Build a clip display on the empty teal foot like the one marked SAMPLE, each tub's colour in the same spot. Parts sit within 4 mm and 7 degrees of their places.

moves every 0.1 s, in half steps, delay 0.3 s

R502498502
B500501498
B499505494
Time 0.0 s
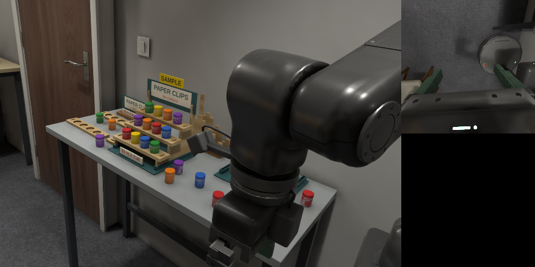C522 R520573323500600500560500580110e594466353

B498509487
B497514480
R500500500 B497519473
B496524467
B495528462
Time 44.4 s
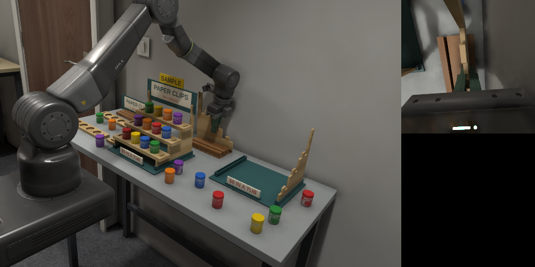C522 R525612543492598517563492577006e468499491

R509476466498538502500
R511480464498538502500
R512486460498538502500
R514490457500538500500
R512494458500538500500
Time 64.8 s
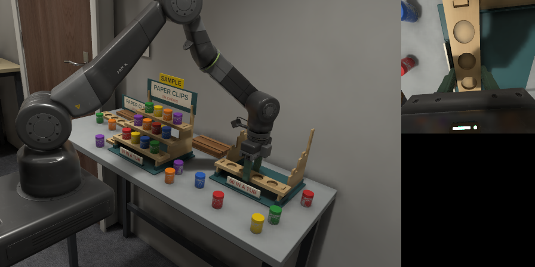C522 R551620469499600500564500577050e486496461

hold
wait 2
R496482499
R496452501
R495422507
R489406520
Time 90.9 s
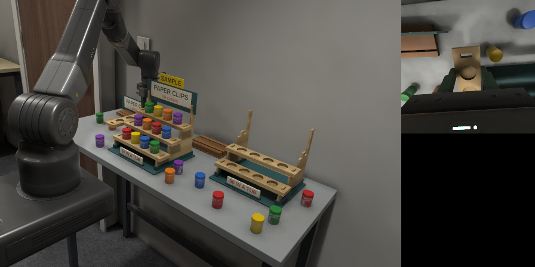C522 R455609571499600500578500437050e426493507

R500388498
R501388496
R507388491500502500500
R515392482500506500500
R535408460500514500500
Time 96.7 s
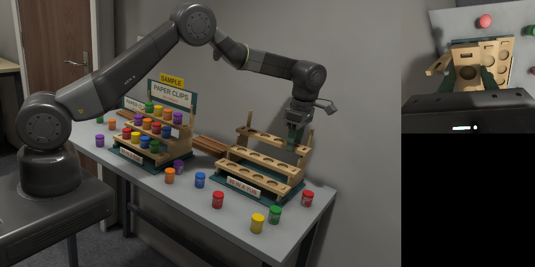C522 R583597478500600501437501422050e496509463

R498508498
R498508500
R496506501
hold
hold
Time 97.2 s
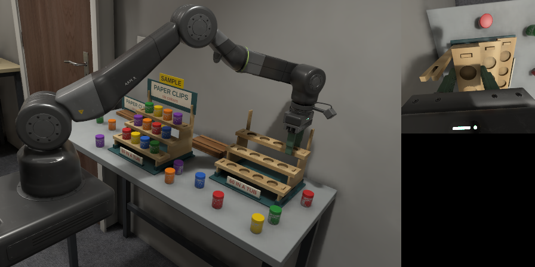C522 R583599478500600501437501422050e497510463

R498500500500500500513
hold
hold
hold
hold
hold
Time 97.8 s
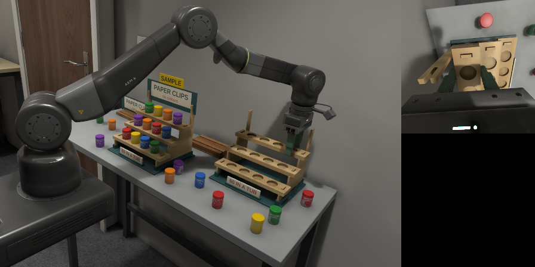C522 R583600478500600501437500422050e497510463

R498486498
R498458498
R493438491500496500500
R486440472500486500500
R476462449500476500500
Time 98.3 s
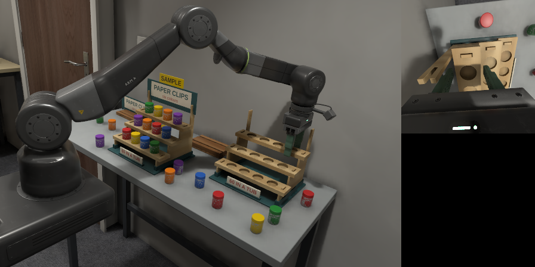C522 R583599478500600501437500422063e497510463

R469486428500468500500
R464506418500464500500
R463518415498464498500
R463526417498464498500
R464532418500464500500
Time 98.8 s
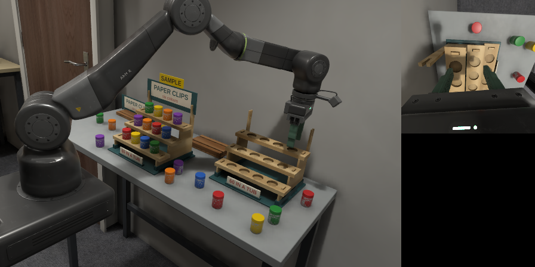C522 R579588468500600501451501413063e491500457

R464538418500464500500
R466544422498462500500
R469550428498462500500
R470558434500464500500
R473562443500466500500
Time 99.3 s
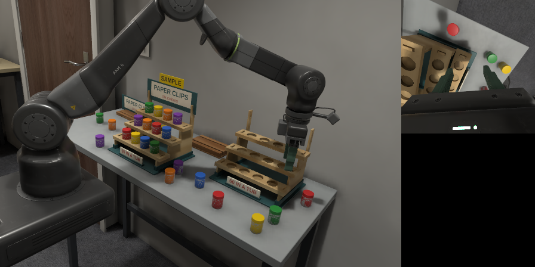C522 R570596445500600501483501402063e488493446

R482558462500472500500
R489544479498482500500
R495522491
R498504498500498498500
hold
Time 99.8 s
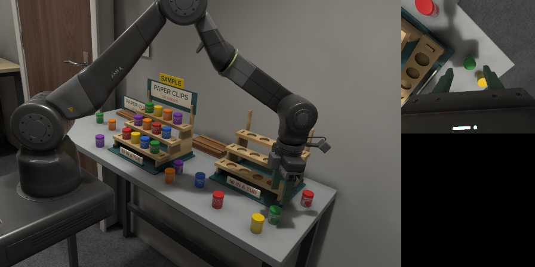C522 R563612429500600501515501401063e491496439

hold
R498514502500500500482
R497532507
R497538505
R498532500500502500500
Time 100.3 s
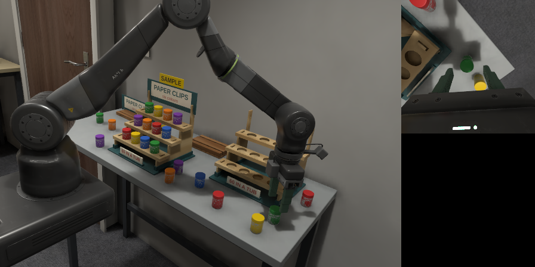C522 R563615428500600500519500402063e492497438

R498518498
hold
hold
hold
hold
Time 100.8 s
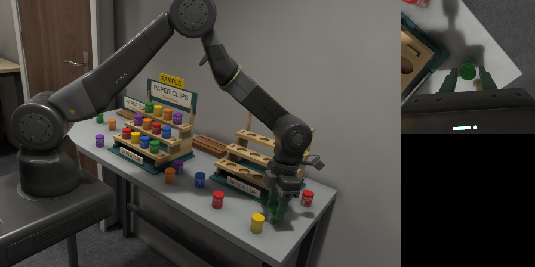C522 R563624429500600500518500402045e496501439

R498498500500500500484
hold
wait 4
R496482503500498500500
R495456507
R487434522500494500500
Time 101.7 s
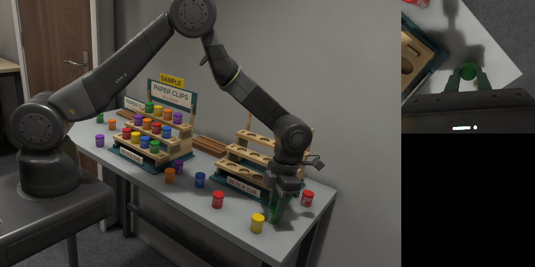C522 R563623429500600500518500402032e496501439

R476426544500486500500
R471426565500482500500
R469432575500478500500
R470442581500476500500
R474446585500476500500
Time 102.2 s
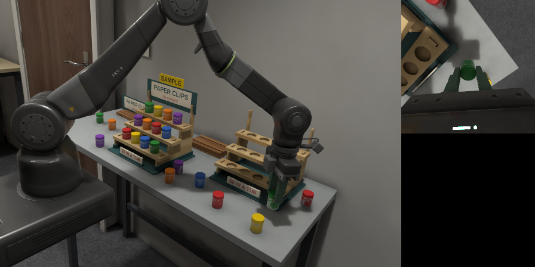C522 R560612434500600500524500403032e489494441

R477450588502476500500
R481452592502476500500
R484456593500476500500
R488458595500474500500
R492464596500474500500
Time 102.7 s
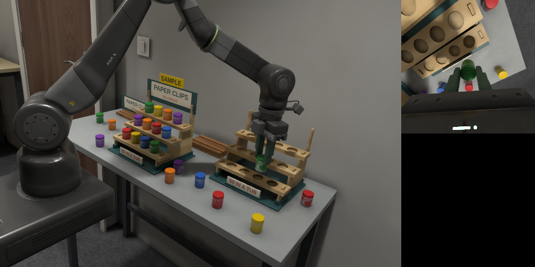C522 R554596456500600500544500410032e477485451

R498466597502474500500
R503474599502472500500
R507482598500472500500
R509498586500478500500
R507516560500484500500
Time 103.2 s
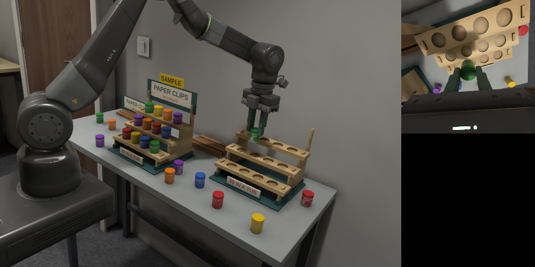C522 R552585482500600500564500423032e472484461

R503520532502490500500
R500510512
hold
hold
hold
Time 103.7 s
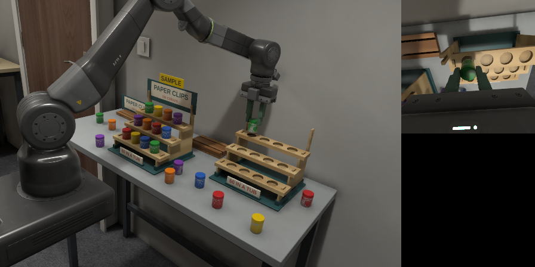C522 R554587502500600500578500437032e475490471

hold
hold
R500498498
hold
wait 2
R496500499
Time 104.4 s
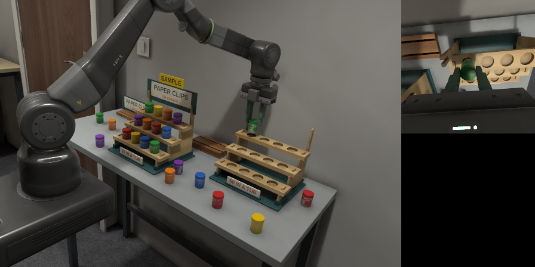C522 R554587502500600500577500437032e475490471

R496506499
R496508499
R496508499
R498508500
R498510500
R498510500
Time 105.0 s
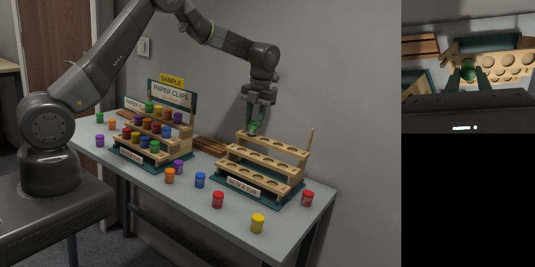C522 R554588501500600500577500437032e475491471

R498508498
R498506498
hold
hold
hold
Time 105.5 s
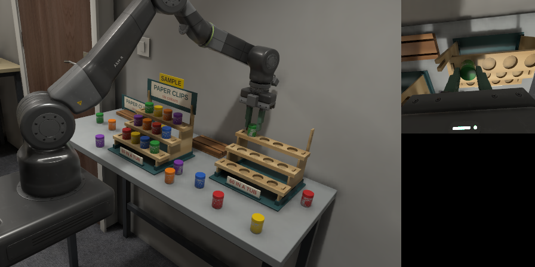C522 R554591501500600500577500437032e476492472

R496498501500500500510
R498498500500500500508
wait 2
R496482499
R496452499
R497436490
